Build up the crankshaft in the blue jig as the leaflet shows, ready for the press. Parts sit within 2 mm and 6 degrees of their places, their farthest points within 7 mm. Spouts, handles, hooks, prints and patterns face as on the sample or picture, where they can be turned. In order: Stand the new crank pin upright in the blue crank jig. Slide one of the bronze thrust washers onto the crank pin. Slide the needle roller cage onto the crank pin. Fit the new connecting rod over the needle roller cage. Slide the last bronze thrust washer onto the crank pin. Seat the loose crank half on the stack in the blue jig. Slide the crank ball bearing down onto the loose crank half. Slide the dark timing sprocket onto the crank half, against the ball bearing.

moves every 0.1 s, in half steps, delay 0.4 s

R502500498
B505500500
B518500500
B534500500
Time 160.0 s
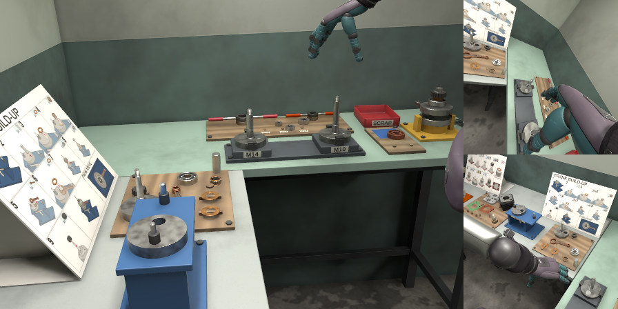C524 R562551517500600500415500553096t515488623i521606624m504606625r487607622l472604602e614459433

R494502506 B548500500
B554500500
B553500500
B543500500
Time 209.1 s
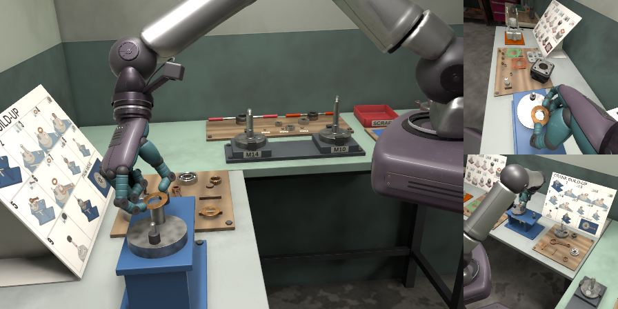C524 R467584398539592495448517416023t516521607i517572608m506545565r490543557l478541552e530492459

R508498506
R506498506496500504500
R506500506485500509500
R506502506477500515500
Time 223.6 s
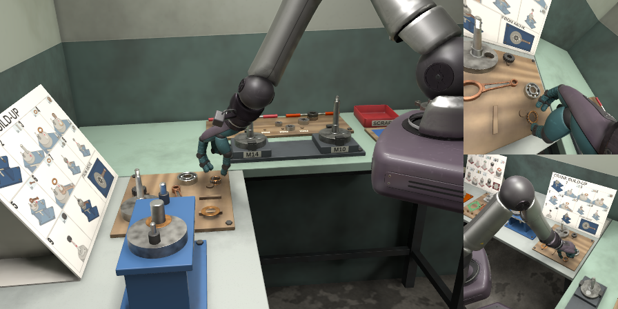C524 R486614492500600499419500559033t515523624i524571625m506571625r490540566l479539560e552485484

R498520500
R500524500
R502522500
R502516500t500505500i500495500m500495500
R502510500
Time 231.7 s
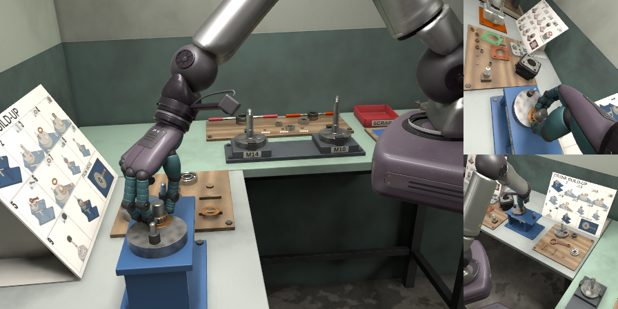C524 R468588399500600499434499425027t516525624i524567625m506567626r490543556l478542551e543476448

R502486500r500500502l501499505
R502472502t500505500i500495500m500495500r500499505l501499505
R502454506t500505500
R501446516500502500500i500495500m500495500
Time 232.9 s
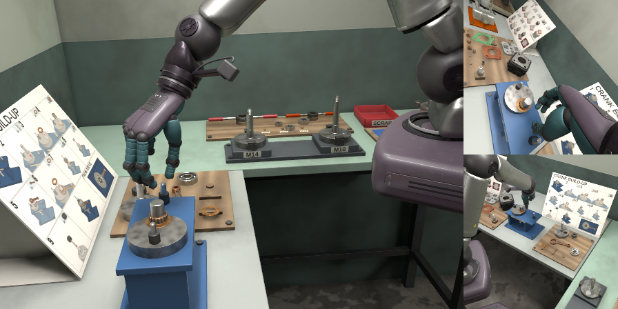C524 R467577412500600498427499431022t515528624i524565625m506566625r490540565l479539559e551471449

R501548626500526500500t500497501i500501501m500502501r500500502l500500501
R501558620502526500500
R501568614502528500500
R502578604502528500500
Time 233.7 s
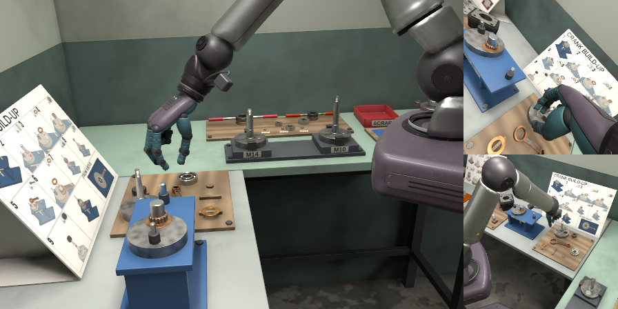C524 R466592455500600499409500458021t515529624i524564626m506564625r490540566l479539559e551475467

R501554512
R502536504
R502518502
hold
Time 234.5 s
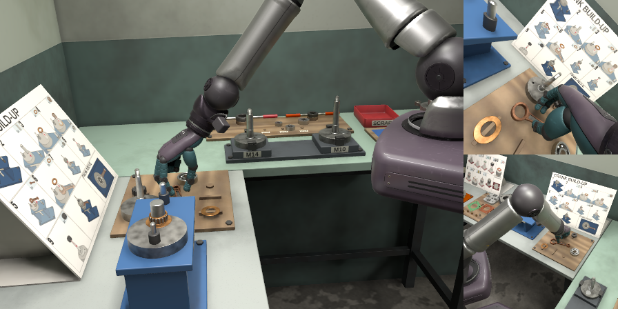C524 R465614468499600500404499473021t515529624i524564626m506565625r490540566l479539559e545493487

R504524500
R504526502
R502524500
R502518500t500505500i500494500m500495500
R502512500
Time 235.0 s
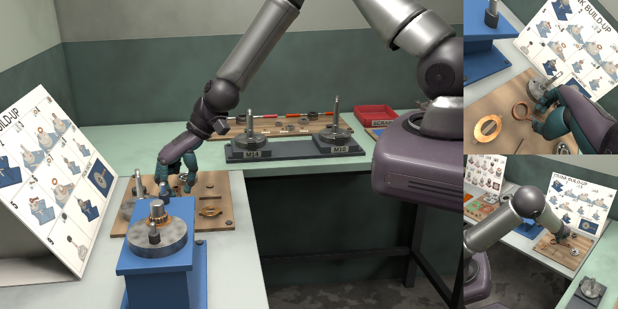C524 R466616468500600500404500472021t515529624i524564626m506565625r490540566l479539559e545494489

Rt500505500i500493500m500495500
Rt500499500i500498499m500495500
Rt500503499i500496499m500499499
Rt501509497i499495498m500497498r500500498l500500499
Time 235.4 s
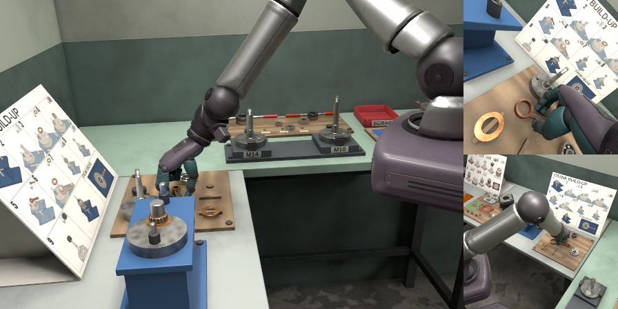C524 R466619468499600500404499471019t515530624i524563626m506564626r490540566l479539559e544498492

Rt501516495i499493497m500496497r500500497l501500497
Rt502516495i498492497m500494497
Rr500500497
R502486500r500500497l501500498
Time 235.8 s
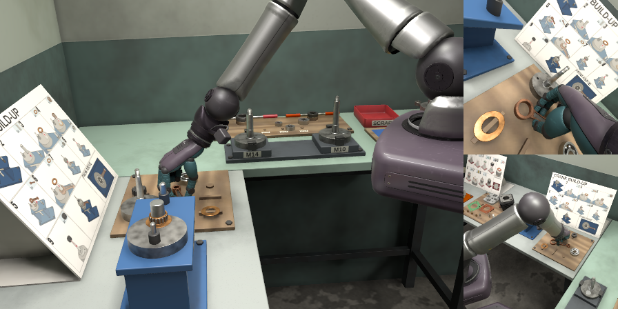C524 R466620468499600500404499472014t515531625i524559626m506559625r490540566l479539559e544499492

R502468498l500500498
R502436494500502500500r500500497l500500498
R503406488500504500500l500500498
R502384472500508500500r500500497l500501498e518396389
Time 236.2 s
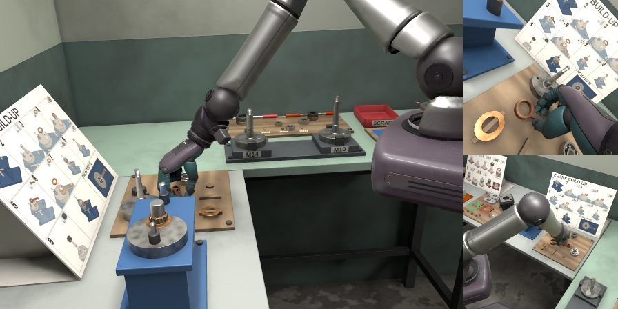C524 R466620468499600500404499472012t515532624i524559625m506559625r490540563l479539556e544499492

R503376454500512500500
R502380432500514500500
R503388414502514500500r499501498l500501498
R504404398502514500500
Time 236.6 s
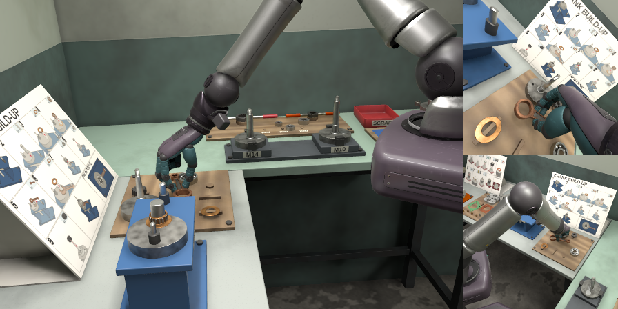C524 R466609467499600500404499473012t515533624i524559626m506559625r491540560l479539554e546491486

R503416386500514502500
R503432378500514502500r500502499l500501499
R503444372500512502500e534476370
R504458366500512500500e531488374
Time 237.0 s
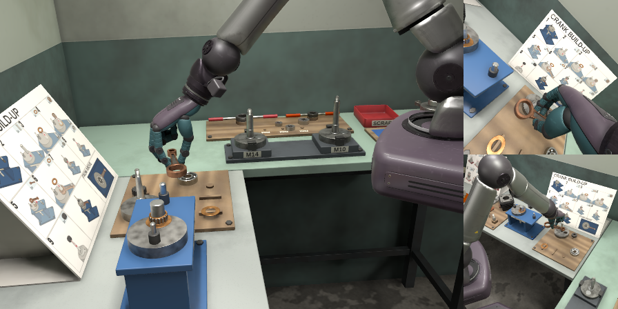C524 R466590455499600500402500481012t515533624i524559626m506559625r490541557l479541552e551474463

R504468364500512500500e529498379
R504482370500512500500e525508381
R503494382500512502500e518516389
R503514412
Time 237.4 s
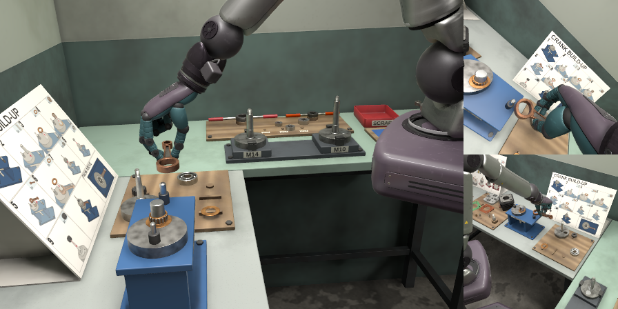C524 R466578435499600501401499488012t515533624i524559626m506559625r490543556l478542551e557466439

R501528440
R502534472500502500500
R503530488
hold
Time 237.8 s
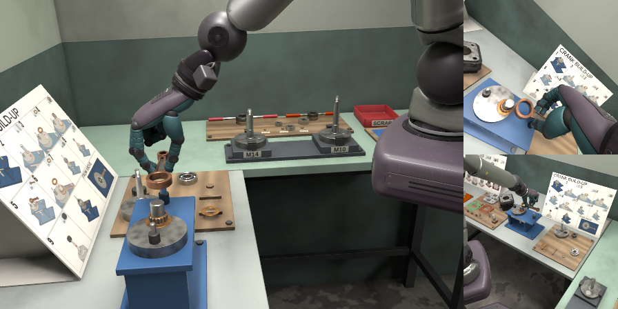C524 R467576413499600501400499495012t515533624i524559626m506559625r490543556l478542550e562467419

R504506500
hold
hold
R502500500498500500500
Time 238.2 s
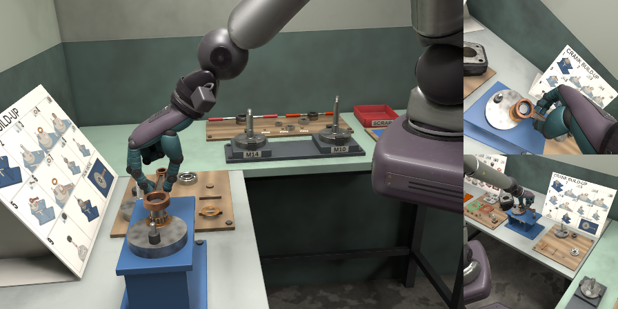C524 R467581408499600501400499497012t515533624i524559626m506559625r490543556l478542550e561470412

R502504500496500500500
R500506502
R502506502
R502506502498500502500
R502506500
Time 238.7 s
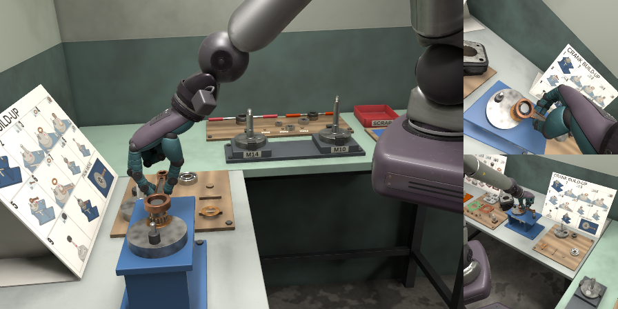C524 R467582408499600501400499497012t515533624i524559626m506559625r490543556l478542550e560470412

R502508500
R502508500
R504508500
hold
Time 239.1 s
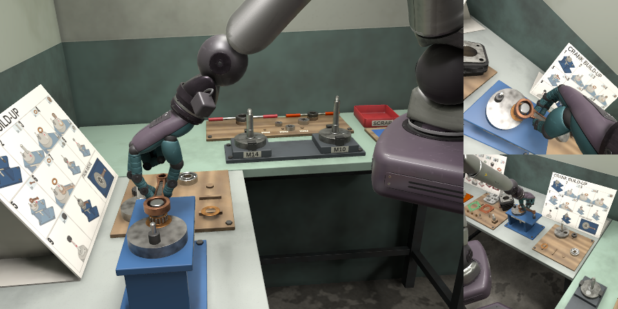C524 R467583408499600500400499497012t515533624i524559626m506559625r490543556l478542550e558470414

R504504502
R502502500
R502504500
R502506500
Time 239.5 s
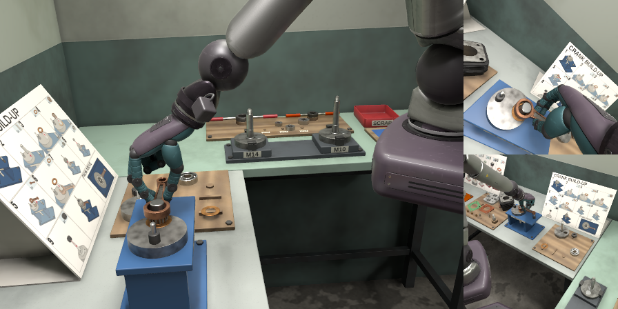C524 R467585408498600499400498497012t515533624i524559626m506559625r490543556l478542550e557471415

R502506500
R502508500
R502506500
R502508502
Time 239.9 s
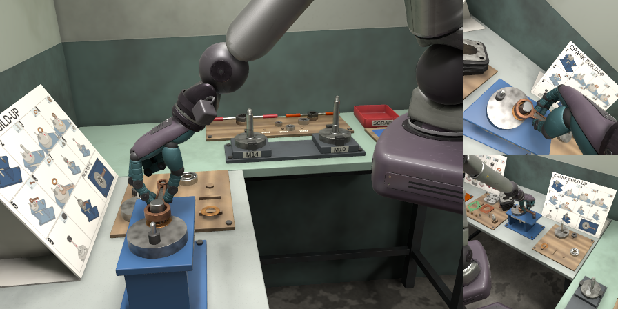C524 R467586408498600499400498497012t515533624i524559626m506559625r490543556l478542550e556471415

R504506502
hold
R504500500
hold
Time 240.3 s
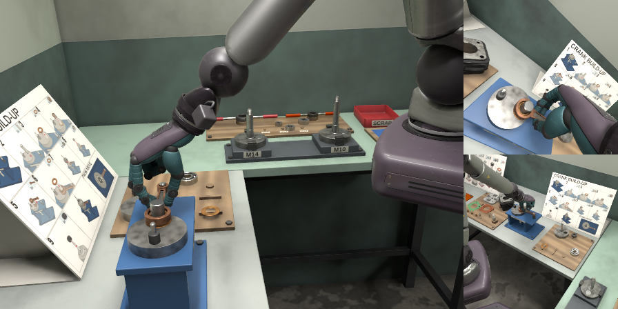C524 R467588408498600499400498497012t515532624i524559626m506559625r490543556l478542550e555472415

hold
Rt501507498i500496499m500497499
R502498500t501500500i500500501m500499500
Rt500498500i500502500m500502500
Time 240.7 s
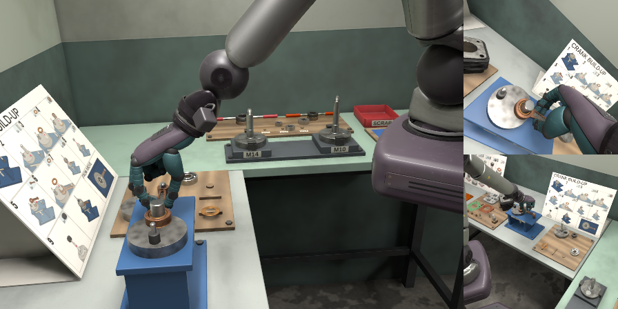C524 R467589408498600499400498497012t515533624i524559626m506559625r490543556l478542550e554472415

R502494500t500496500i499504500m500504500
R504478500t500494500i500508499m500507500r500499502l500499501
R504460502m500506500r500497503l501498505
R504446502t500498500i500504499r500498506l500499504
R502446502i500501500r500499504l501498504
R502462500r500500503l500499504
R502480500r500500502l501499504
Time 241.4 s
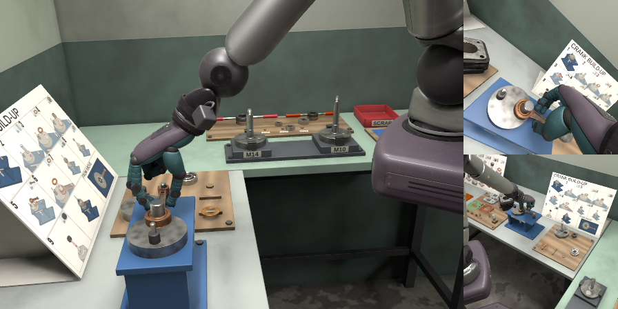C524 R467587408498600499400498497023t515527624i524565626m507564625r490542557l478541551e555472415

Rr500500502
Rr500500502
Rr500500502l500500501
Rr500500502
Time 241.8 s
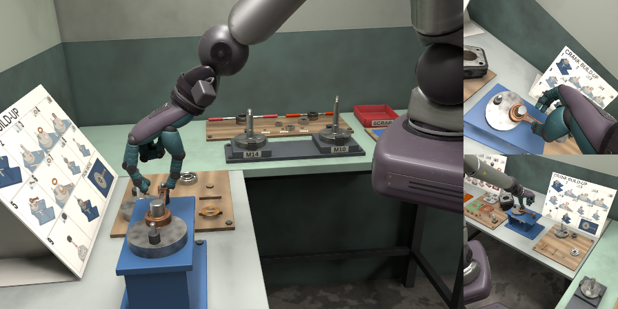C524 R467579408498600499400498497026t515526624i524568625m507567625r490540562l478539557e561469414

Rt500496501i500505501m499497498
Rt499485502i497518502m498484486
Rt500472501i497528501m499479470
Rt500468499i494530498m501482459
Rt501476497i494521496m501492466
Ri495510497m501498483
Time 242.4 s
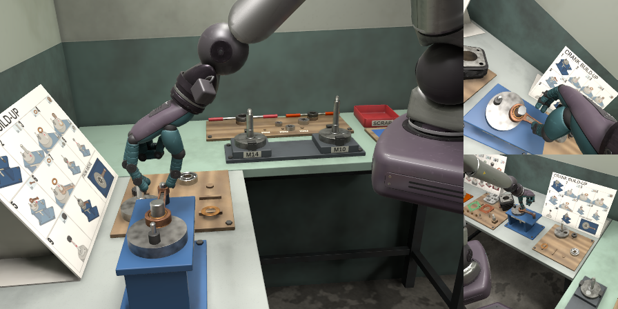C524 R467579408498600499400498497027t515525624i524569626m506566624r490540565l479539559e561469414

Rm500499494
Rm500500497
R502496502t499505501i499495501
R504490506500498500500t500511501i500489501
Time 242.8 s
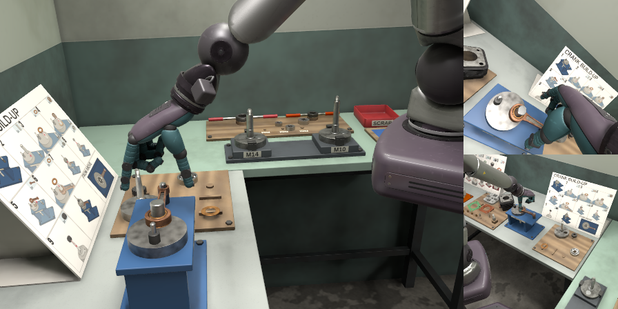C524 R467579408498600499400498497066t515492624i518602625m506543582r490540566l479539559e561469414

R507484516500494500500t500514501i500487501
R516486535500484500500t500512497i500487494
R523494555500474498500t500510492i500487487e499480592
R526502566500468500500t500512484i500488483e493484612
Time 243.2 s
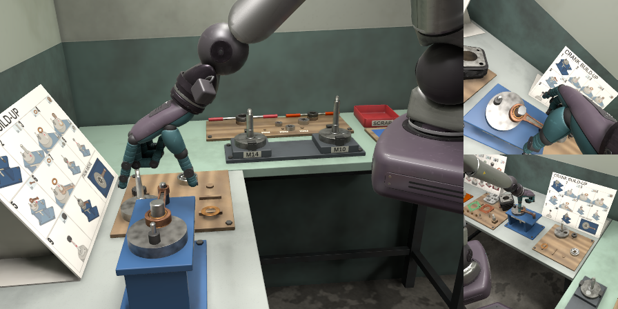C524 R467579408498600499400498497067t515491624i515602625m506543575r490540566l479539559e561469414

R526510568500466500500t501510493i500498500m500500499e491492614
R526514566502464500500t499501497i500499496e491498614
R528522570502460500500t499500497i500500499e491506614
R530528574500458500500t500503496i501495495m500500499l500500499
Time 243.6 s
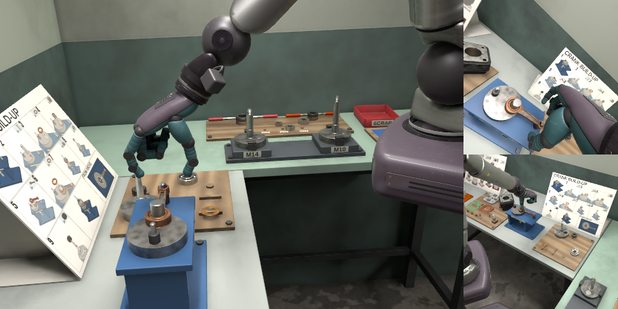C524 R469577414499600499401499487040t516508620i515582616m506543575r490540566l479539559e562466423

R532536576500456500500t501502494i501499496m500500501l501500500
R530540578500454500500t500501501i500498499m500501500
R530544574500454500500t500503501i500496498m500500498r500501498l500501498
R528550572500454500500t500500498i500501499m501500500r500500501l500500501
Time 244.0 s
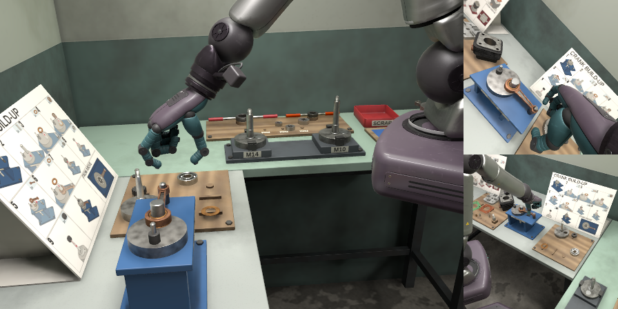C524 R473580425499600500406499466033t515514612i515579611m506543574r490540566l479539559e560465442

R526556566500454500500m500500501r500500501l500500501
R524562562500454500500
R523568555500454500500
R521572549502456500500
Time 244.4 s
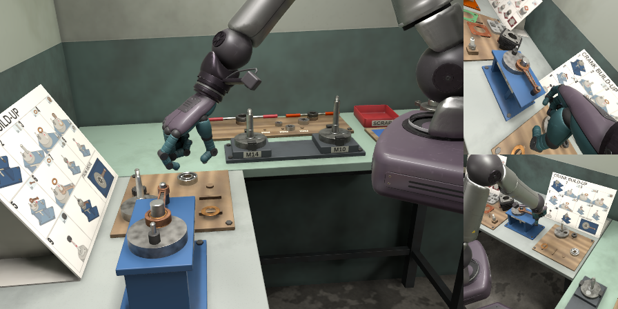C524 R478588438500600499419499442028t515517610i516575608m506544573r490541565l479539558e558470461

R518578541502456500500e457562550
R514580533502458500500e454564541
R511576523500462500500e454564533
R507566512500470500500
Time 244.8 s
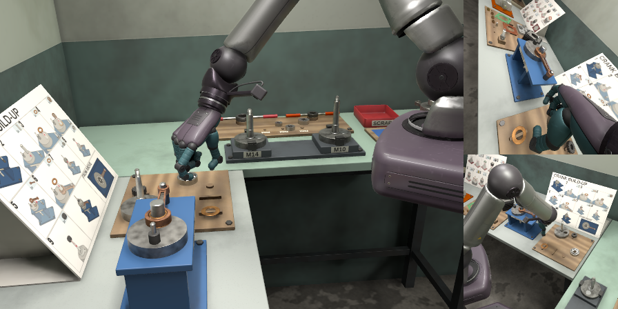C524 R481599448500600499437499422030t516516607i516578608m506544574r490540566l479539560e553478475

R506550506
R504532502
R502516500
hold
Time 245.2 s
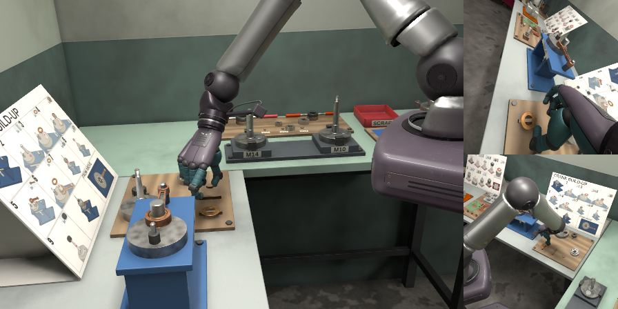C524 R483611454500600500456500410031t516516607i516578608m506544574r490540566l479539560e545489483

hold
R502498500
hold
hold
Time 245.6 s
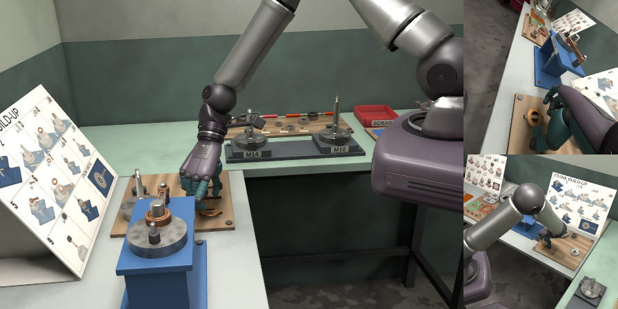C524 R484618454500600500463500407031t516516607i516578608m506544574r490540566l479539560e542494485

R504504500
R504512500500498500500
R504520500
R502524500
R502522500
R502516500
hold
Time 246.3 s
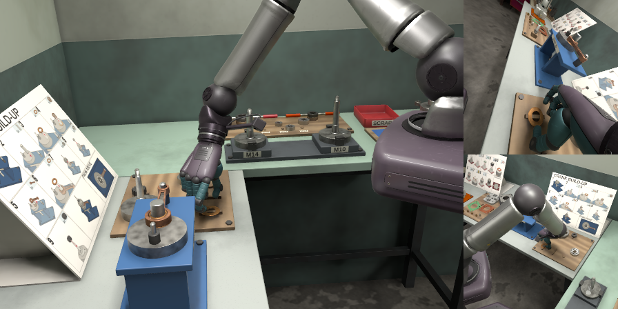C524 R484619454500600500463500407031t516516607i516578608m506544574r490540566l479539560e541495486

Rt500505499i500495500
hold
R502500500t501505500i501495500
Rt501503500i501495500
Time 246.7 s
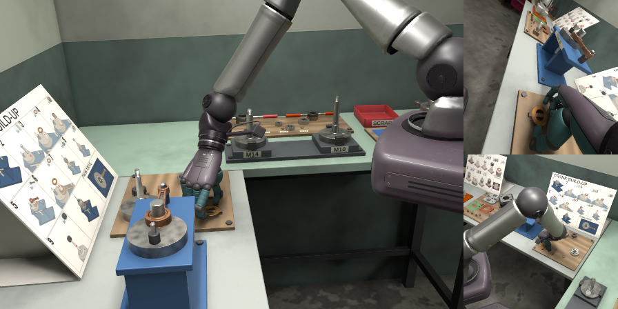C524 R484623454500600500463500407031t516516607i516578608m506544574r490540566l479539560e540498487

Rt501502500i501495500
Rt500498500i500499500
Rt500501499i500498499m500500499r500500499l500500499
Rt499502499i500497498m500500497r500500497l500500497
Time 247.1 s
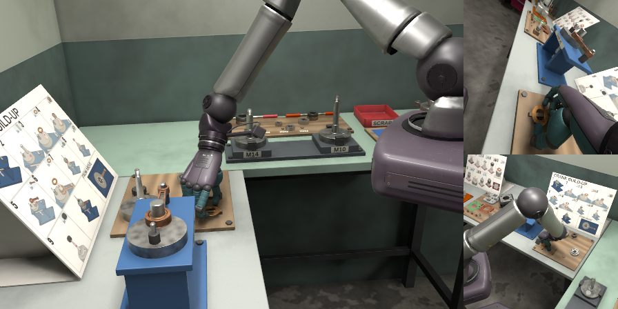C524 R484623454500600500463500407024t516520606i516574608m506544574r490540566l479539560e540499487

R502496502t500503499
R502486500t500504499i501495499m500500497r500500497l501500497
R502470500500502500500m500500497r500500497l501501498
R502442496502506500500m500500497l501501498
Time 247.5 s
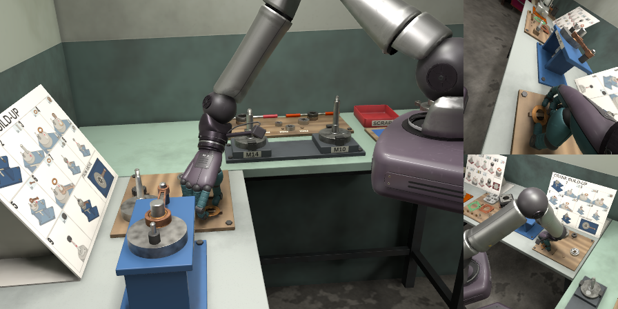C524 R484623454500600500463500407023t517520606i517572608m506544574r490540566l479539559e540499487

R501416490502510500500m500500497r500500497l500500498
R495394478504516498500
R490384461506520496500m500500497r500501498l500500498
R483386443508524494500e534414402
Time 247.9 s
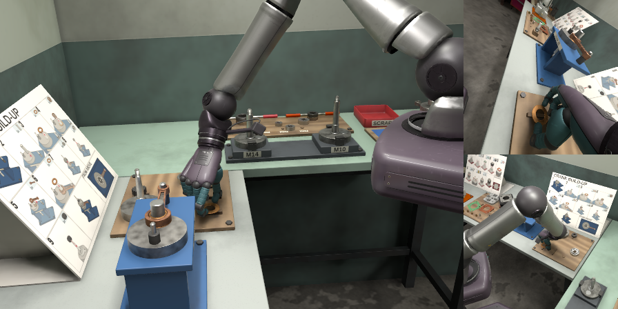C524 R484620455500600500463500407022t517521606i517572608m506544570r490540562l479540556e540497487

R478394427508526494500e528424395
R473408412508526494500m500501498r499501499l500501499e522438395
R470420402506526494500e516452401
R468434392506526494500
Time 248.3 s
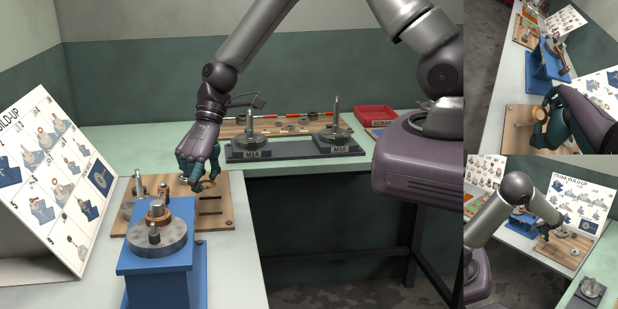C524 R482603450501600503454503411022t517521606i517572608m506544566r491541559l479540553e547485479

R465444386506528494500
R465456382506526494500
R463466380506526494500
R465480384506524494500
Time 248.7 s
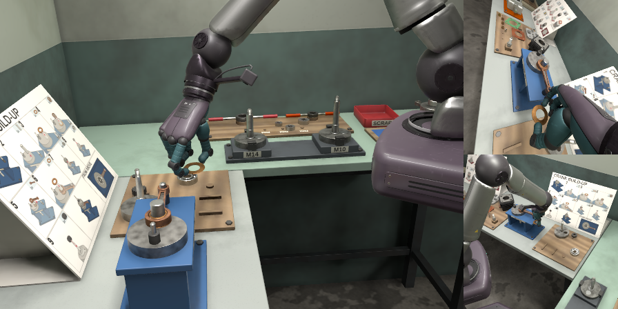C524 R478588435506600507441509420023t517521606i517572608m506545564r490542558l479541552e551473461

R466492392504524494500
R473504410504520496500
R480514431502514498500
R488518457
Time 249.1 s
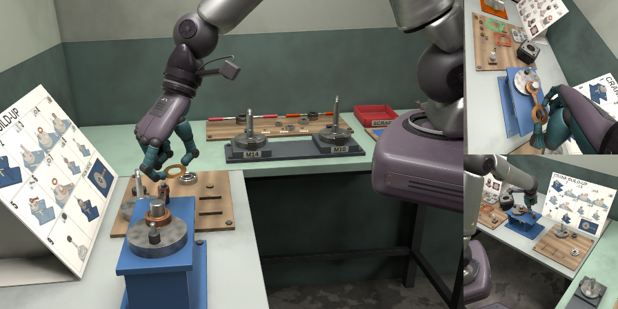C524 R472580415511599510430515430023t517521606i517572608m506545564r490542558l479541552e551470445

R497520480
R500512494
hold
hold
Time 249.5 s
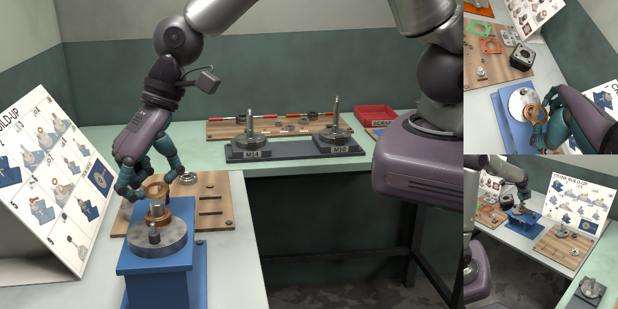C524 R467581400515598511423518438023t517521606i517572608m506545564r490542558l479541552e548472432

hold
R504500502498500498500
R504504504494502498500
R504506504490502495500
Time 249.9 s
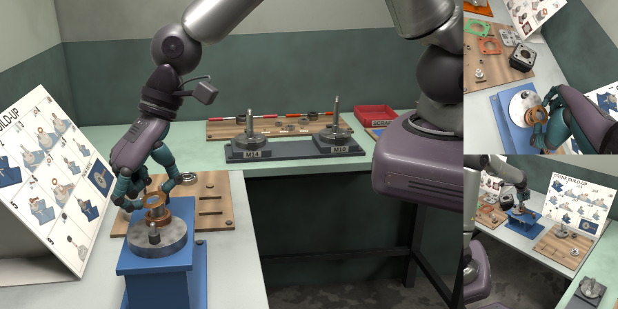C524 R467584398515598511423518439023t517521606i517572608m506545564r490542558l479541552e546474430

R504508502
R504506502
R506504502
R508502504
R510500507
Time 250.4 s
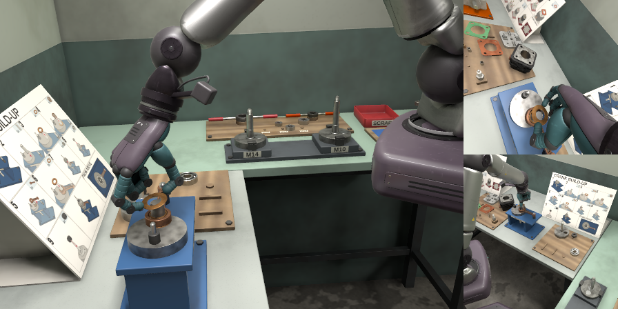C524 R467585399517598508423518439023t517521606i517572608m506545564r490542558l479541552e545474432

R510498505498500504500
R510498505491500512500
R508500504485500519500
R508502504481500525500
